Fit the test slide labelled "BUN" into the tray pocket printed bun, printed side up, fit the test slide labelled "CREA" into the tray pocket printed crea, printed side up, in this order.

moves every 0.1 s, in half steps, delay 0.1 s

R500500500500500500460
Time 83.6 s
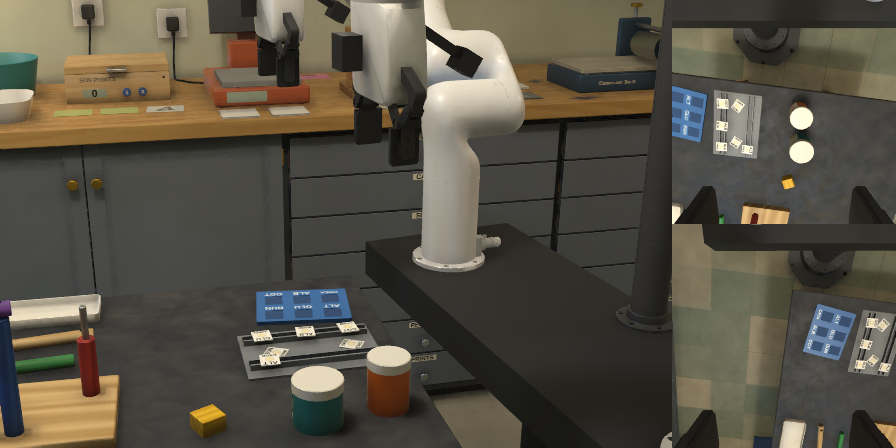C520 R480559572500600500534500406089e528525661 L514564484500600500534500406089e615506451

R501504494497508497460
R501510486493522492460
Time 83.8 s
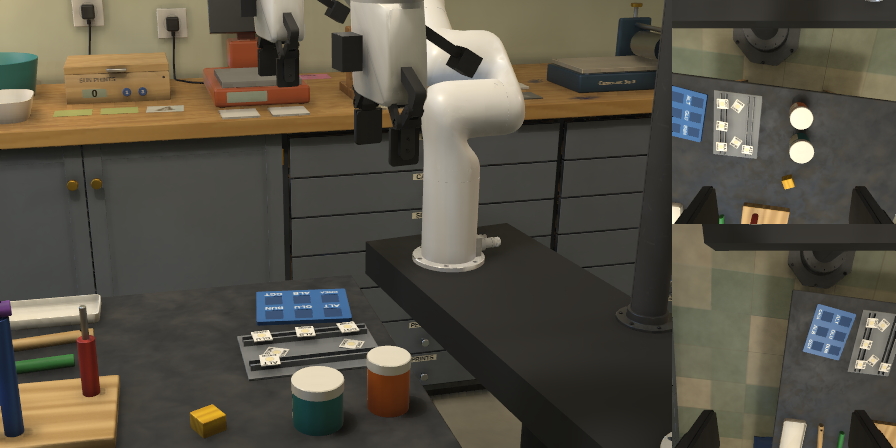C520 R481559571500600499532499405077e528525661 L514564484500600500534500406089e615506451

R501518478490534488460
R502524470488536487475
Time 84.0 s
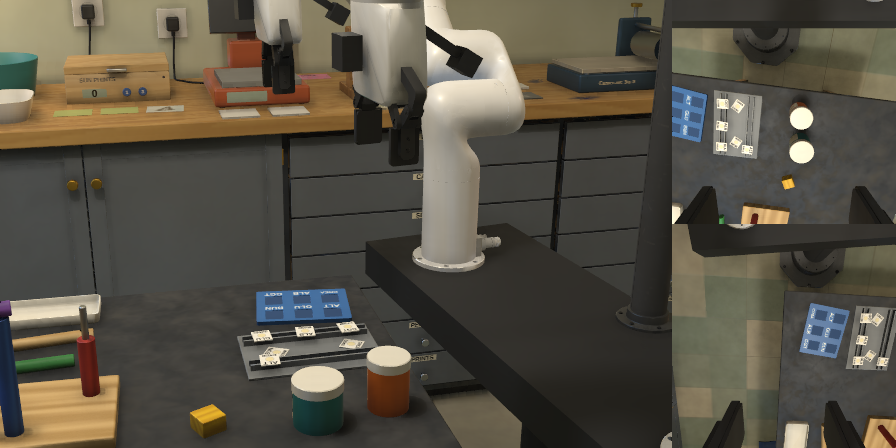C520 R481561569504600496522495402039e529524660 L514564484500600500534500406089e615506451

R502532462488538487500
R502540451486536487500
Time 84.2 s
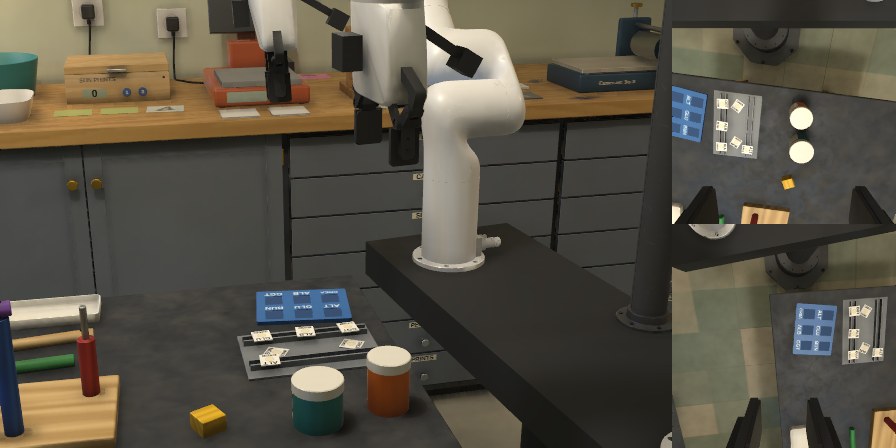C520 R481564565508599491508491401034e529524660 L514564484500600500534500406089e615506451

R504544446486536487500
R501544447486536487500
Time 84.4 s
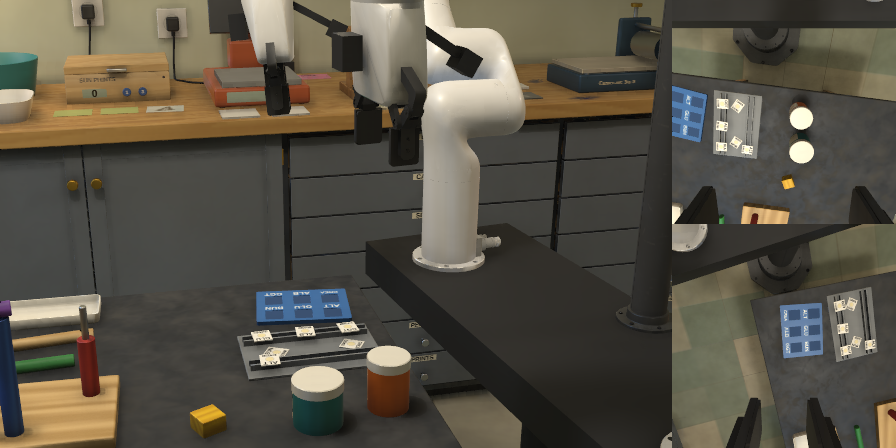C520 R481569560511598486495486401034e529523659 L514564484500600500534500406089e615506451

R501542447488536489500e493496492
R503544447488536489500
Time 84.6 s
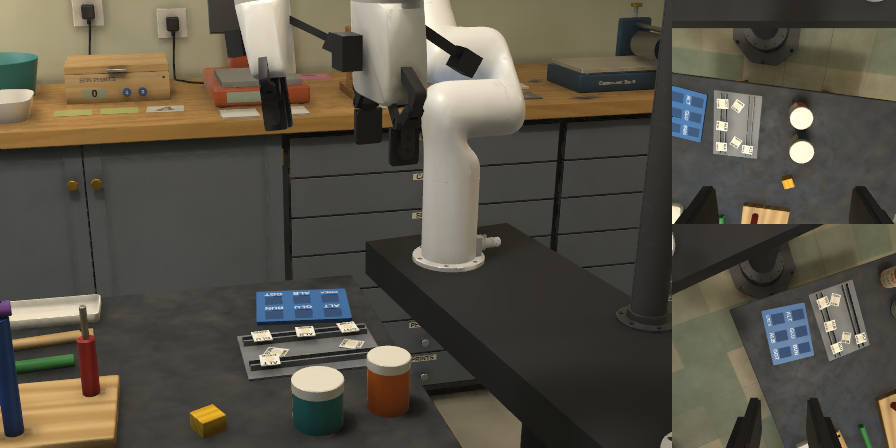C520 R481573555513597481482483403034e529522657 L514564484500600500534500406089e615506451

R503544447486538489500
R503544447486536487500
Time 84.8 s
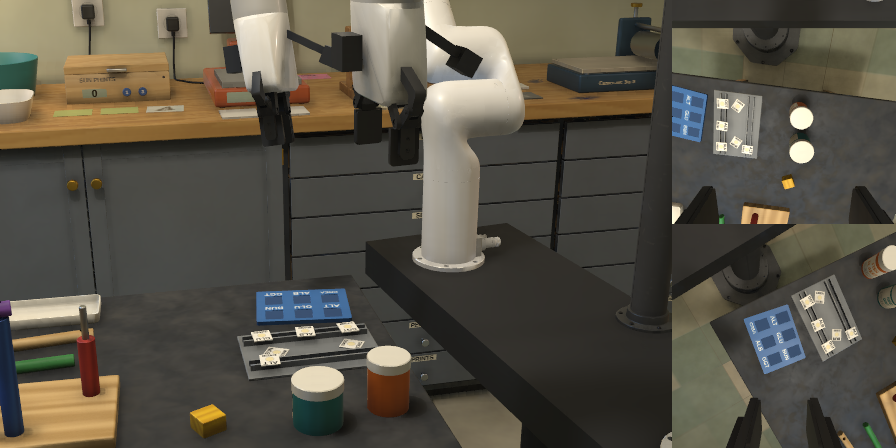C520 R481577549514596475469481407034e528521656 L514564484500600500534500406089e615506451

R501544449486536489500
R501546447486536489500
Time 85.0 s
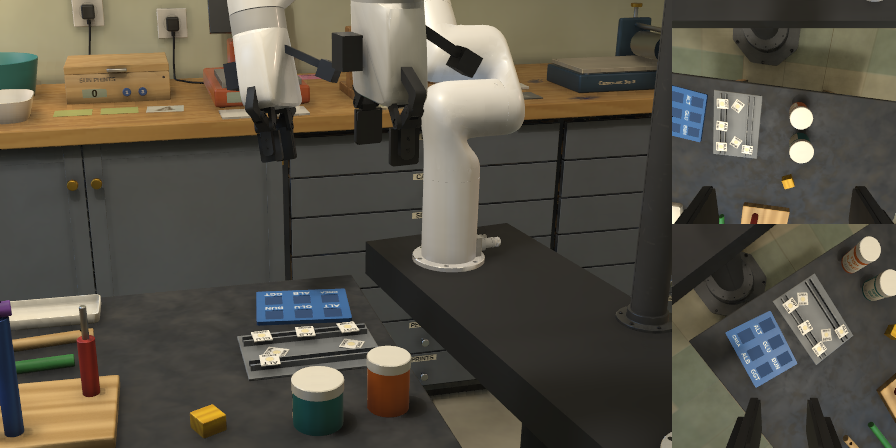C520 R481582544515594470456479413034e528520654 L514564484500600500534500406089e615506451

R503546447486536489500
R501546447486538487500
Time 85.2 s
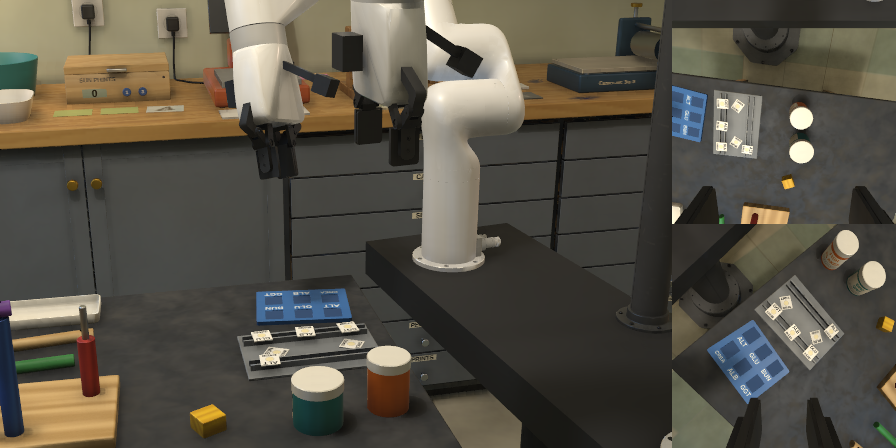C520 R481586539515592464445477420034e528519652 L514564484500600500534500406089e615506451

R501546449486538489500
R501546449486536489500
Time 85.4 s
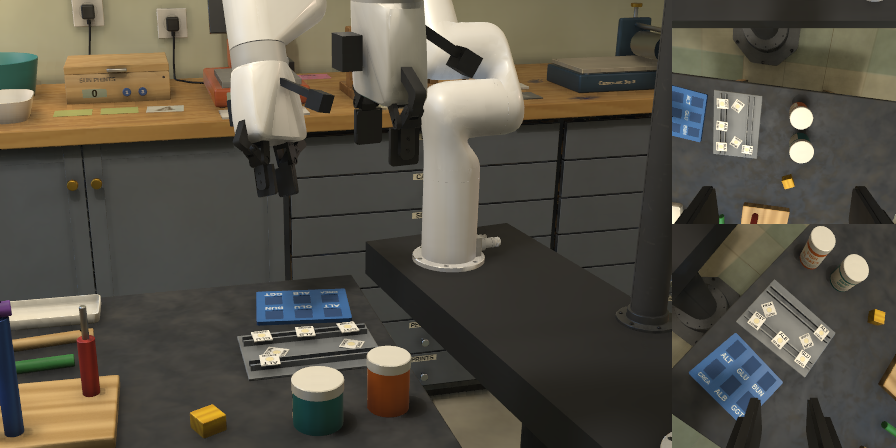C520 R482591533514590458434477429034e527517649 L514564484500600500534500406089e615506451

R501548449486536489500
R503548449486536489500
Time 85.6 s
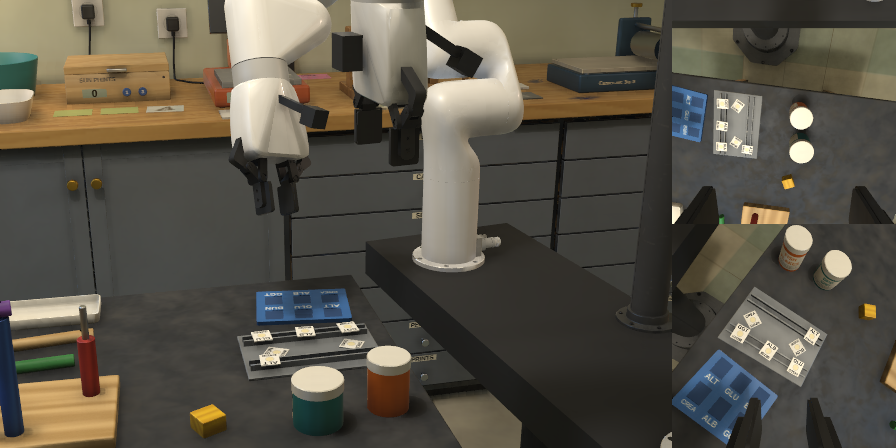C520 R481595528512587453424477439034e526516645 L514564484500600500534500406089e615506451

R502548451488538489500
R502550453488538489500
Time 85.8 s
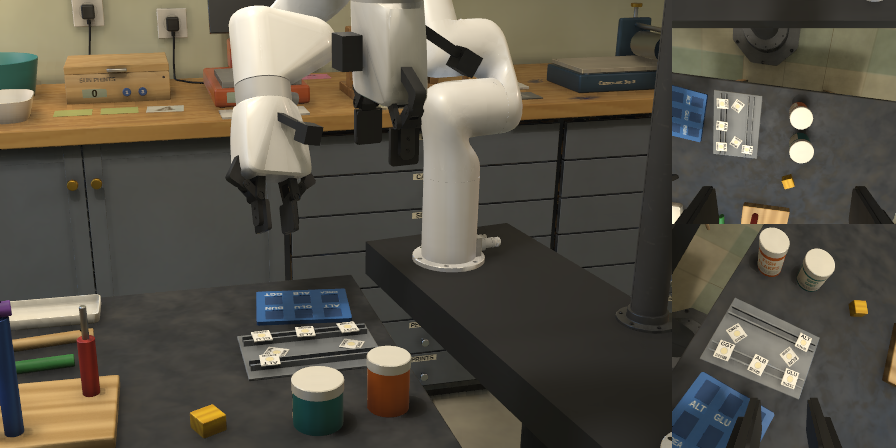C520 R482600523509585448416479450034e525514640 L514564484500600500534500406089e615506451

R502550453486536489500
R501552455486536489500
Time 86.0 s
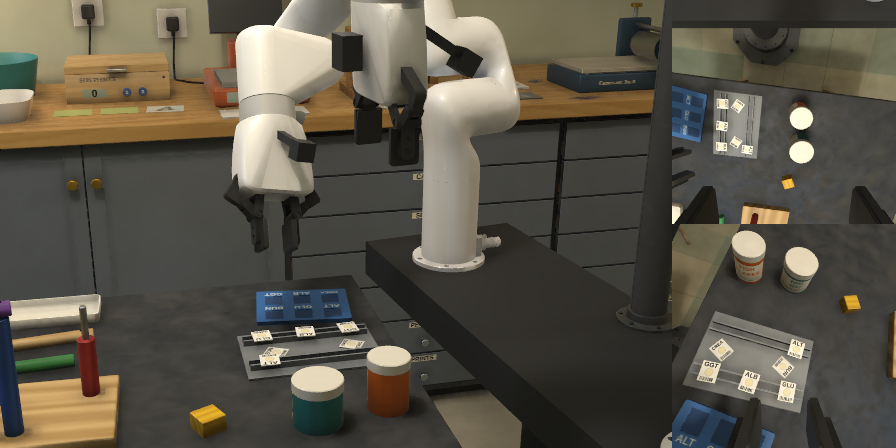C520 R482605519506583444410481462034e522513635 L514564484500600500534500406089e616506451

R499552457488538489500
R501554457488538489500
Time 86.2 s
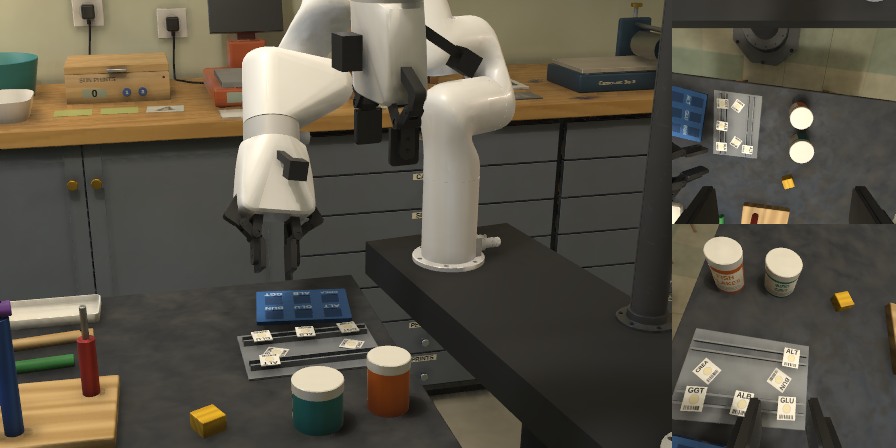C520 R481610514503580440405484474034e519513629 L514564484500600500534500406089e616506451

R502556462488538489500
R501556467488538489500
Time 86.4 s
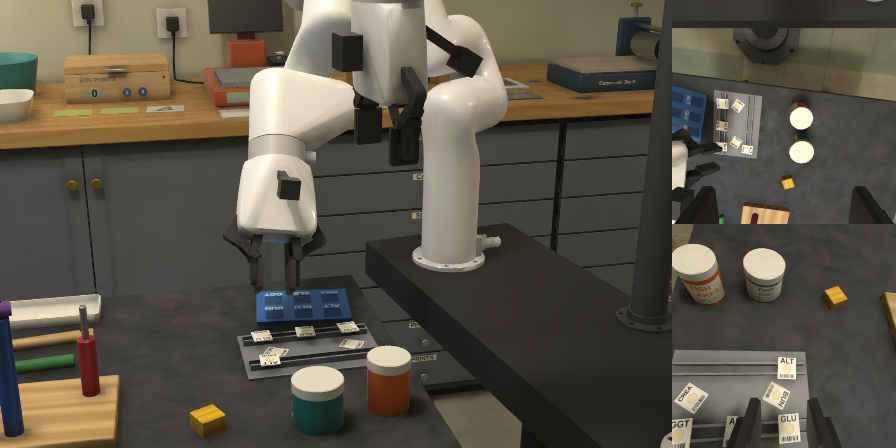C520 R481616510498578437402487487034e514515623 L514564484500600500534500406089e616506451

R502552474488538491500
R500546482488538491500
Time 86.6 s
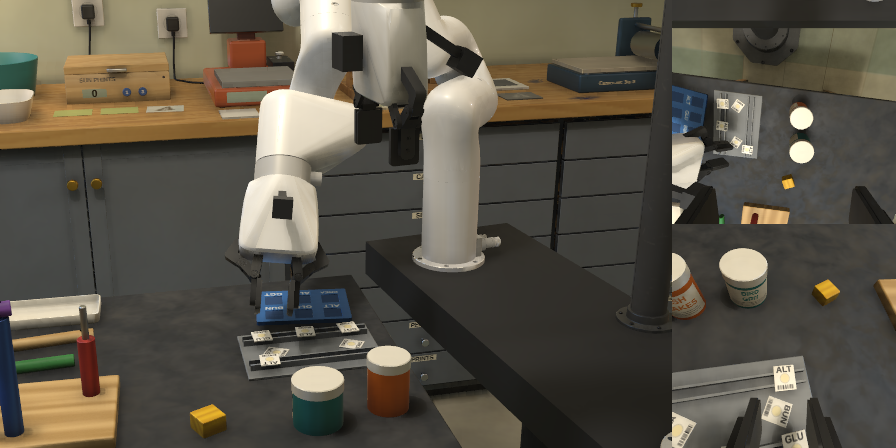C520 R481621508493575434400491501034e509518618 L514564484500600500534500406089e616506451

R502536490488538489500
R501526494488536489500
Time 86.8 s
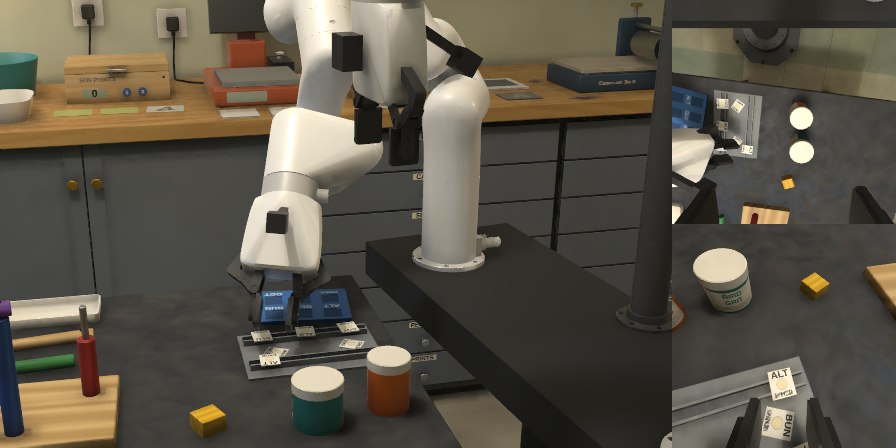C520 R481625506487573432401496514034e504521614 L514564484500600500534500406089e616506451

R502516498491528492500
hold
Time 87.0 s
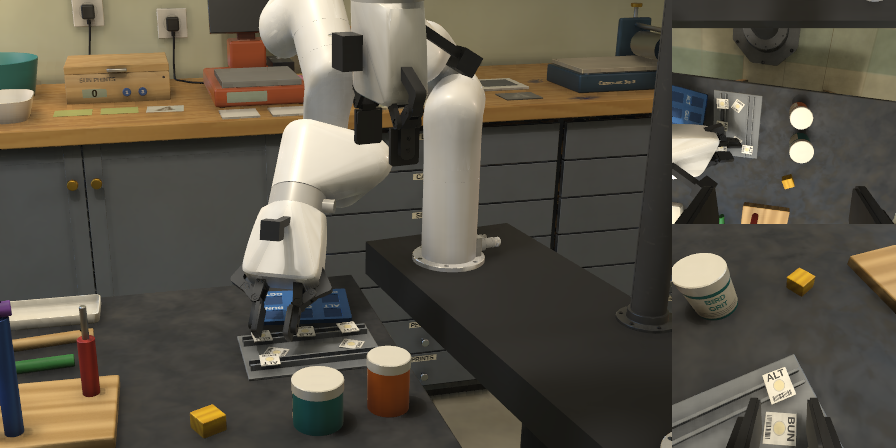C520 R481627506482571432403500525034e501524612 L514564484500600500534500406089e616506451

hold
hold
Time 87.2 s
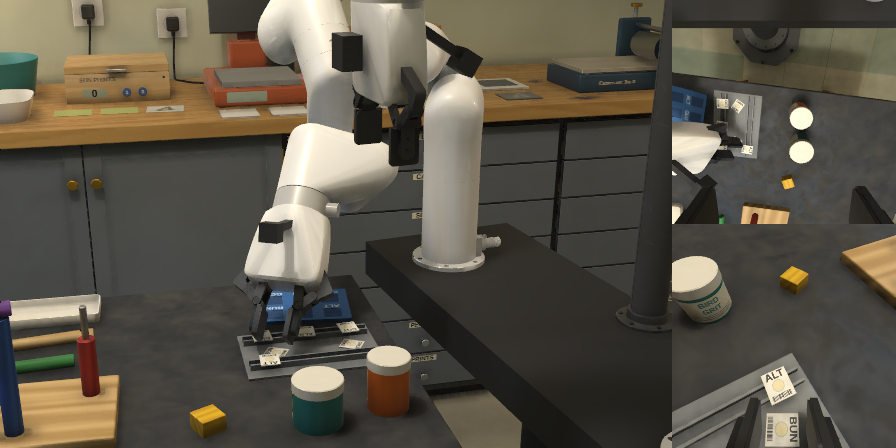C520 R481627506481571432404500526034e501524612 L514564484500600500534500406089e616506451

hold
R500500498
R500508498
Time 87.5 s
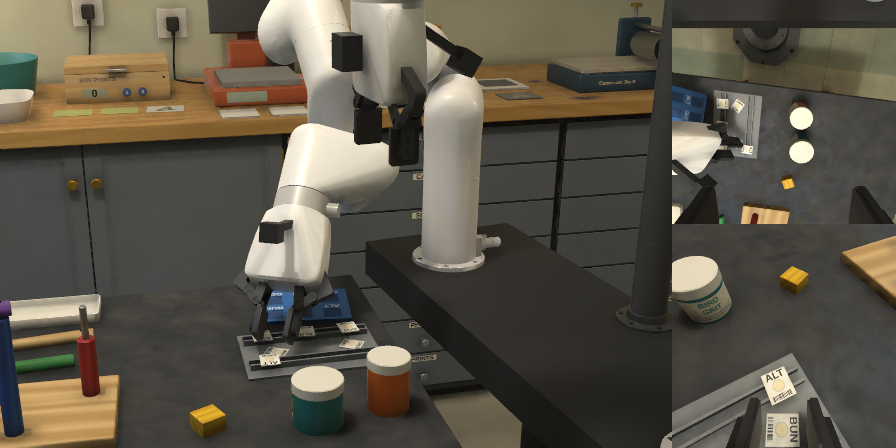C520 R481627506481571432404500526034e501524611 L514564484500600500534500406089e616506451

R501516496
R502520498
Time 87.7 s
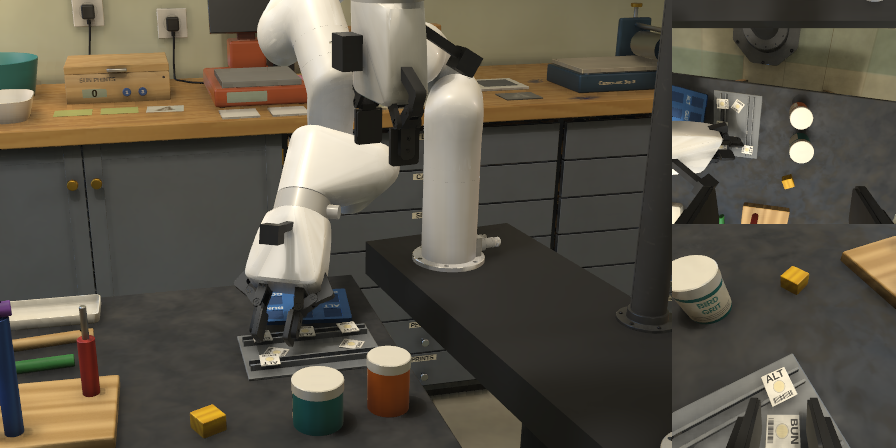C520 R481629506481571432404500526034e500525611 L514564484500600500534500406089e615506451

R500514500
R502508500
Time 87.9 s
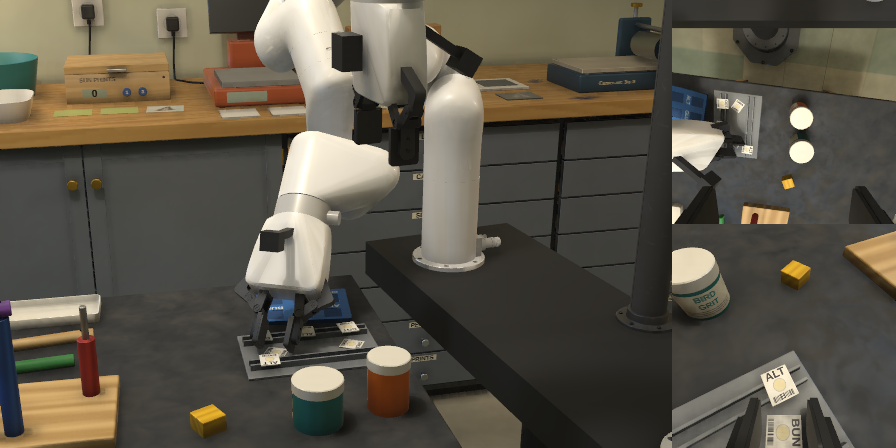C520 R482630506481571432403500526034e498526610 L514564484500600500534500406089e615506451

hold
hold
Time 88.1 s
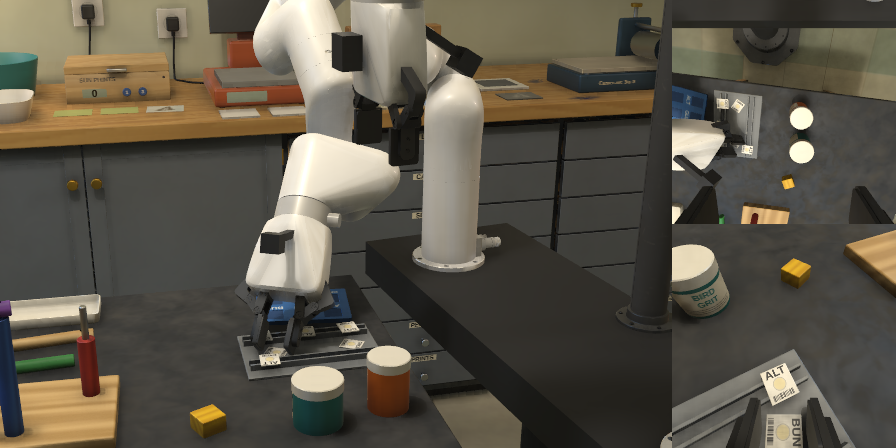C520 R482630506481571432404500526034e498527610 L514564484500600500534500406089e615506451

R500502500500500500492
hold
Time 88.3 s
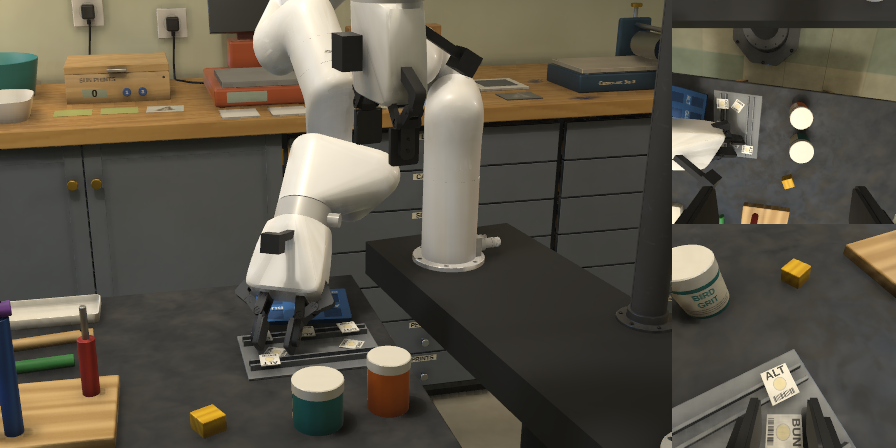C520 R482630506481571432403500526031e498527610 L514564484500600500534500406089e615506451

hold
R498504502500502500493
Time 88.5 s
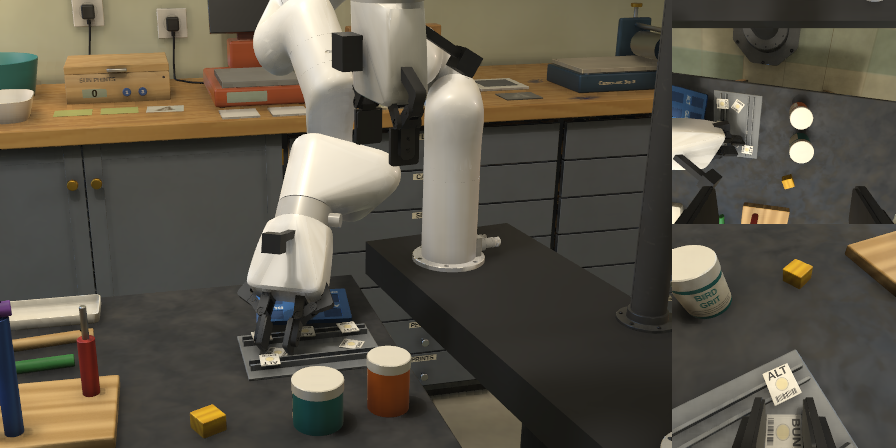C520 R482630506481570431403500526027e498527610 L514564484500600500534500406089e616506451

hold
hold
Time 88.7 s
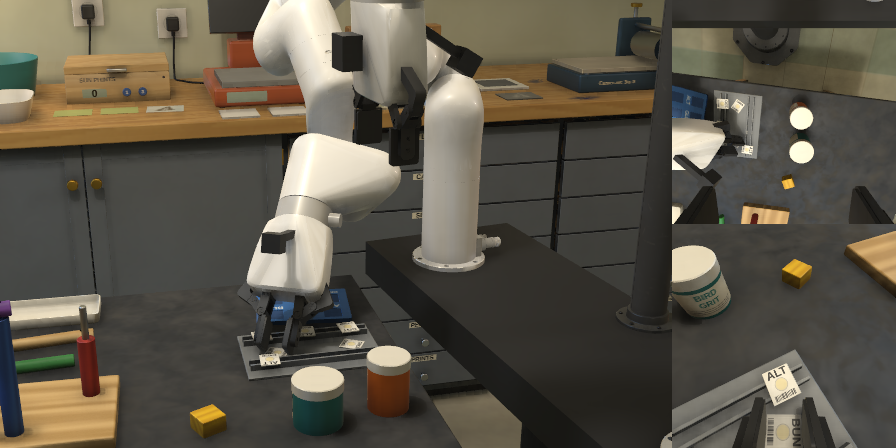C520 R482630506481570431404500527027e498527610 L514564484500600500534500406089e615506451

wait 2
R498498502
R498494502502502498500
R498486502505514497500
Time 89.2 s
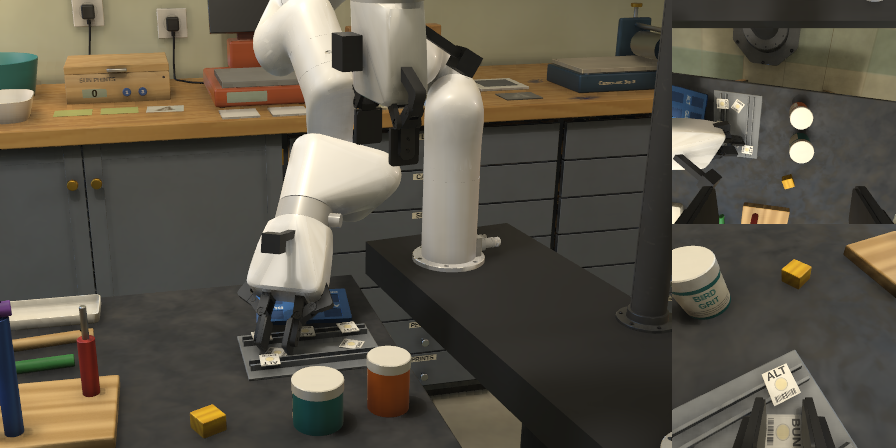C520 R482630506481571432404500527027e499526610 L514564484500600500534500406089e615506451

R497478503505528495500
R497474512507536495500
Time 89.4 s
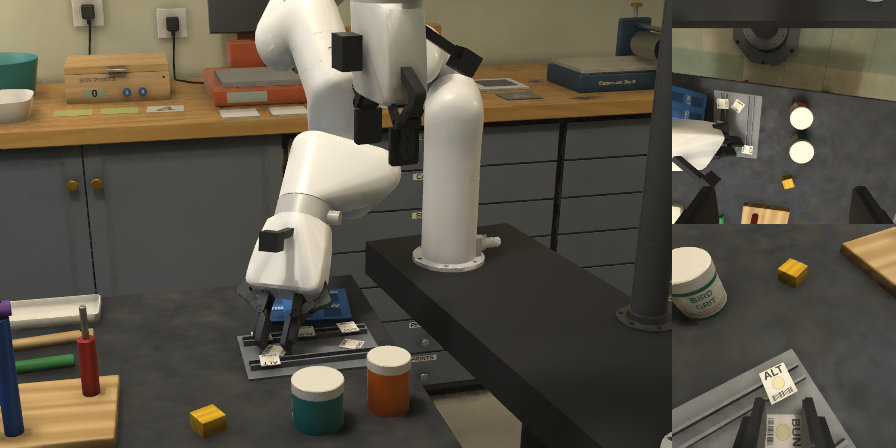C520 R481629506478572434405501532027e503523607 L514564484500600500534500406089e615506451

R497474524509538496500
R495476532509538496500
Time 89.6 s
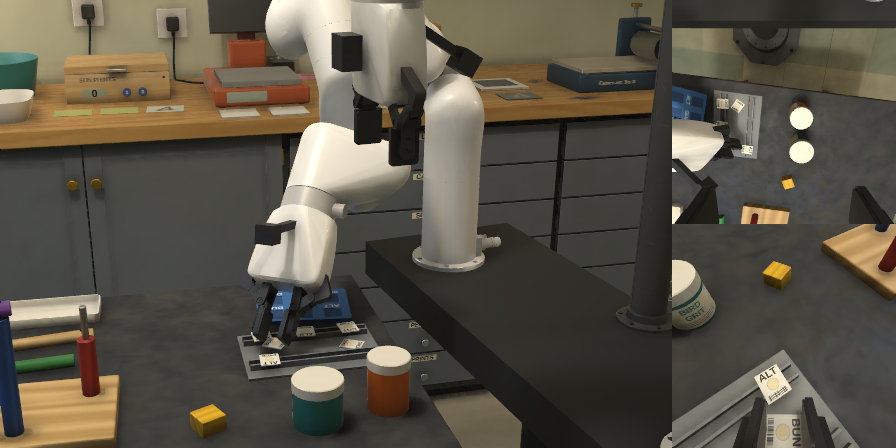C520 R481626508471574439410502544027e510518604 L514564484500600500534500406089e615506451

R494482538509538496500
R492488539509538496500e567474476
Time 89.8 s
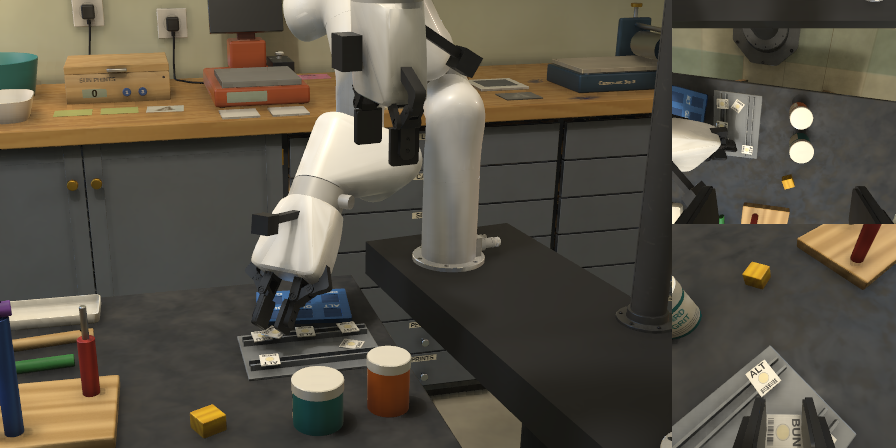C520 R480624511465576445417502556027e518514602 L514564484500600500534500406089e615506451

R493490540510538494500e548484478
R493494541510538494500e527494481
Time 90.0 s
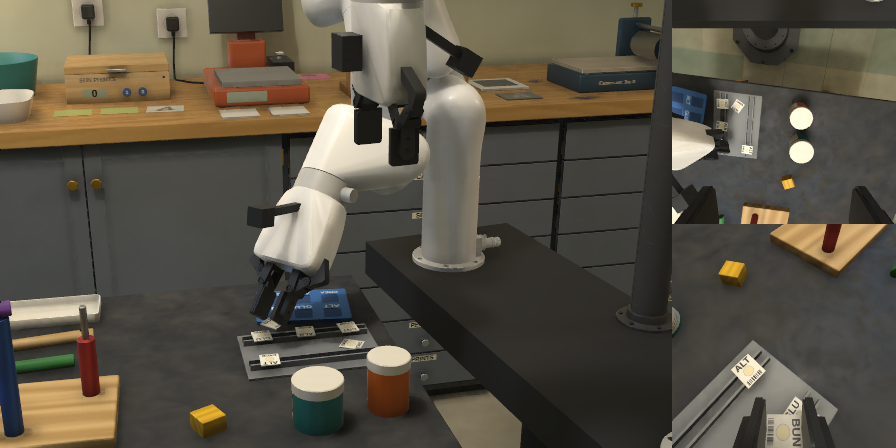C520 R480623515460578452425502566027e522512600 L514564484500600500534500406089e615506451

R495498542510538494500e504504482
R497502544511538494500e479512483
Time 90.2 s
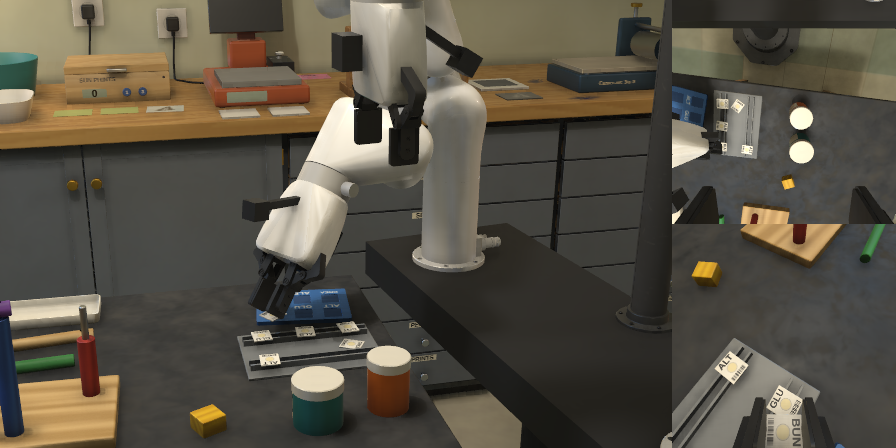C520 R479622519456580459434502575027e524512598 L514564484500600500534500406089e615506451

R497504544511540494500e462520486
R497506542511540494500e452526487
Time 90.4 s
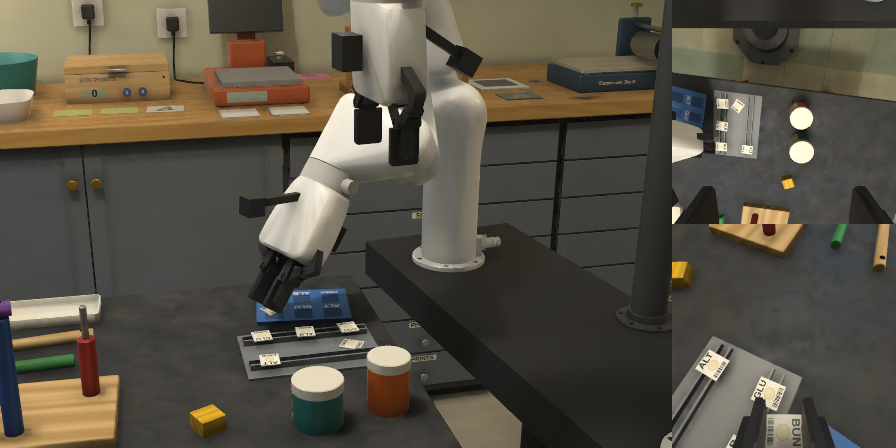C520 R479622523452582468444501583027e521514597 L514564484500600500534500406089e615506451

R495510540510538494500e446532486
R494514538510538494500e442538485
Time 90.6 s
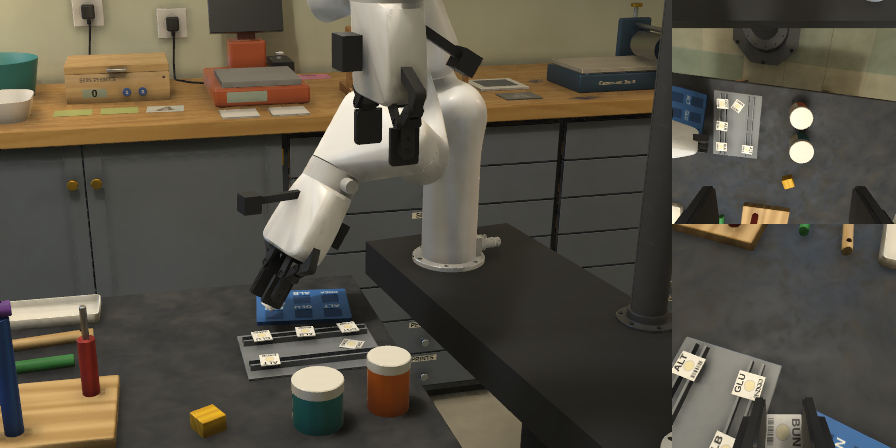C520 R478623527450584477456499590027e516517596 L514564484500600500534500406089e616506451

R495516534510538494500e443542481
R497518524510538494500e444548476
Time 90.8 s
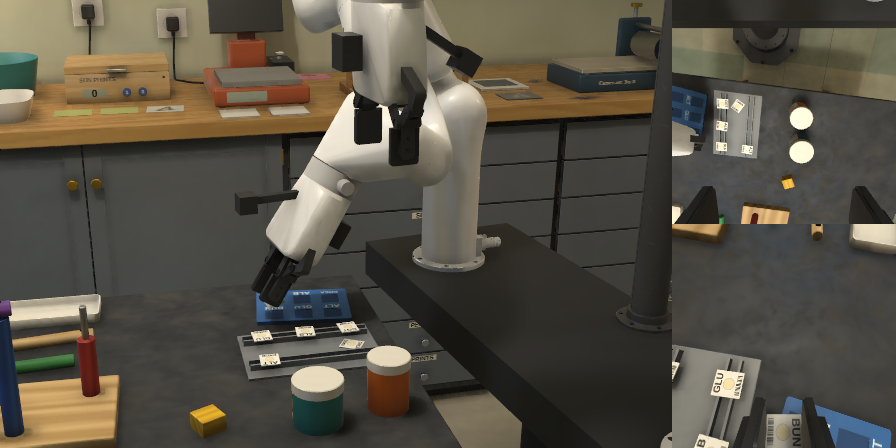C520 R478624531450585486468497595027e510520595 L514564484500600500534500406089e616506451

R499518516510536494500e453548469
R498516510507524497500e468536477
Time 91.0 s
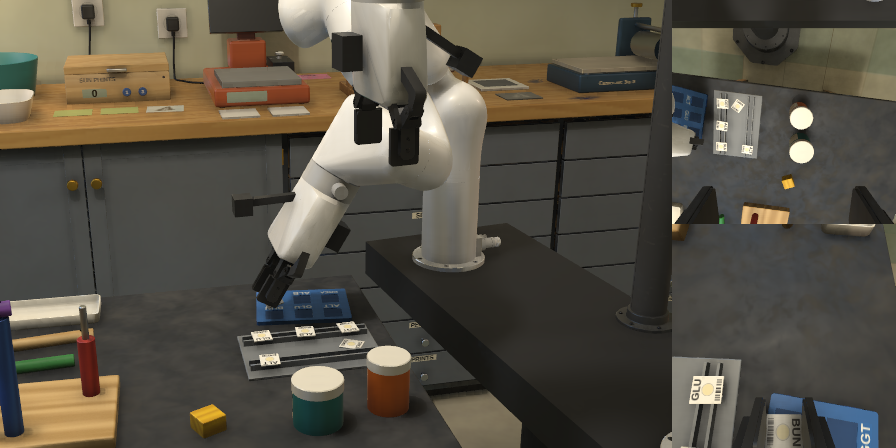C520 R478626533451587494481495598027e505525592 L514564484500600500534500406089e616506451

R499510504
hold
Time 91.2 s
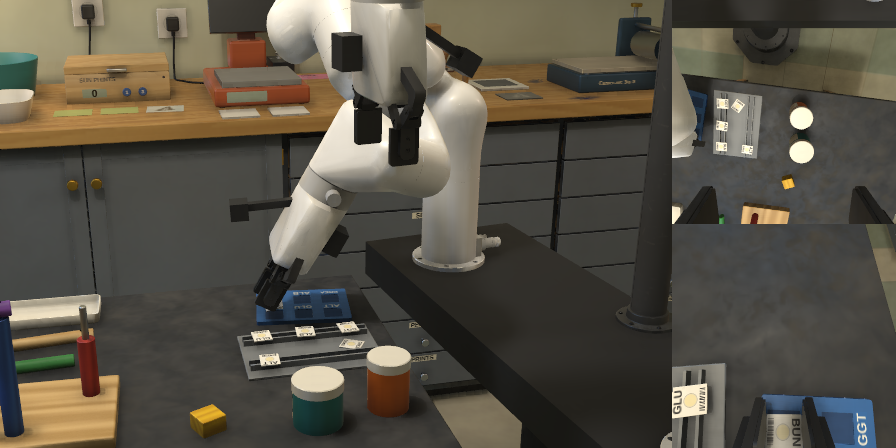C520 R477627534451587500488493599027e504527591 L514564484500600500534500406089e616506451

R500502500
hold
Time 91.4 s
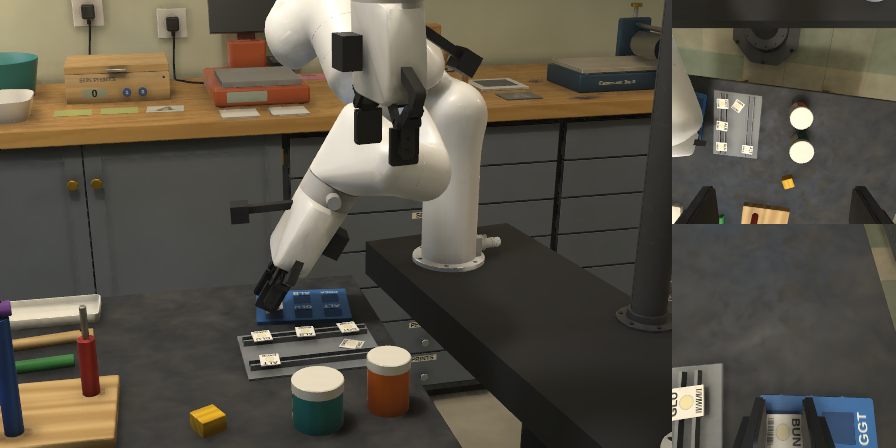C520 R477627534451587500488493599027e504527590 L514564484500600500534500406089e616506451

hold
hold
R500506500
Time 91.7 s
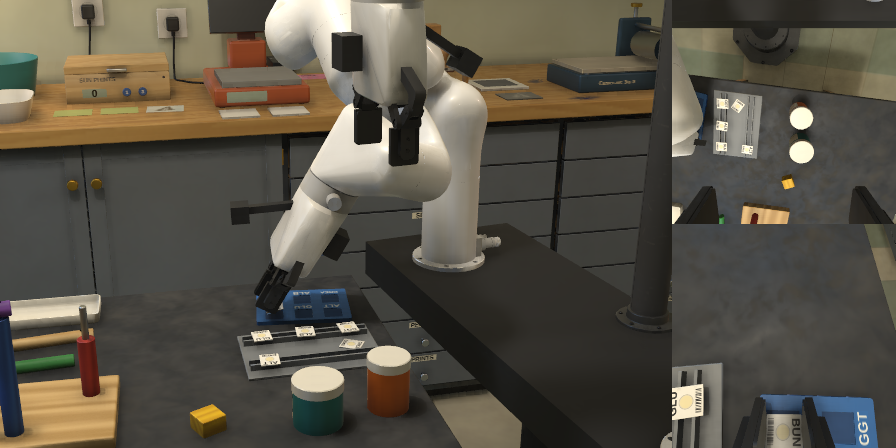C520 R477627534451587500487493599027e504527591 L514564484500600500534500406089e615506451

R500510500500502498500
R500512500e488512497
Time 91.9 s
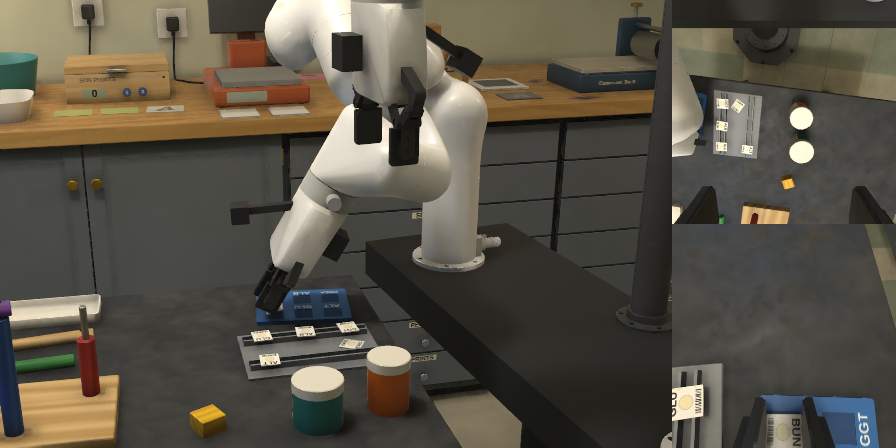C520 R478629534451587500488493599027e503528590 L514564484500600500534500406089e615506451

R498506500e490510500
R500504498e492508500
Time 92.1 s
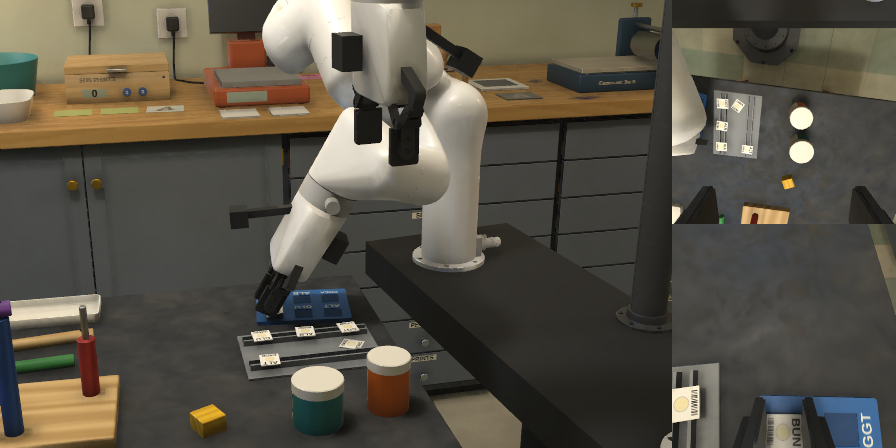C520 R477629534452588500488493599027e502529590 L514564484500600500534500406089e616506451

Re496504501
R498502498494500499500
